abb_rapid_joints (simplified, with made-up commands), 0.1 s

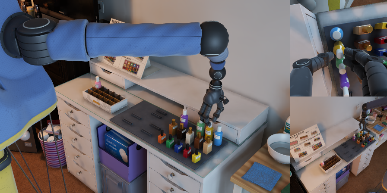R joints 94 58 -124 83 -61 7 -42, 745 -600 132, -3 2 -100, -92 38 4, 24, tips 0 -24 177, 15 23 178, -15 23 178. Torso joints 832. Base. Camera -639 -1132 1136, 71 48 -51, 55 -83 -1
MoveAbsJ [94.2,58.4,-124.3,83.3,-60.9,7.0,-41.9], v10, fine, tool0;
g_MoveTo 24.1;
Set_thumb [0.0,-23.8,176.8];
Set_index [15.2,22.7,178.2];
Set_middle [-15.2,23.0,177.7];
Set_torso [831.6];
Set_base [0.0,0.0,0.0];

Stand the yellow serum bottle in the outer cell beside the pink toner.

MoveAbsJ [93.1,58.3,-124.1,82.9,-59.8,6.5,-42.0], v150, fine, tool0;
g_MoveTo 24.5;
Set_thumb [0.0,-23.6,176.3];
Set_index [15.2,22.8,177.8];
Set_middle [-15.2,23.3,177.7];
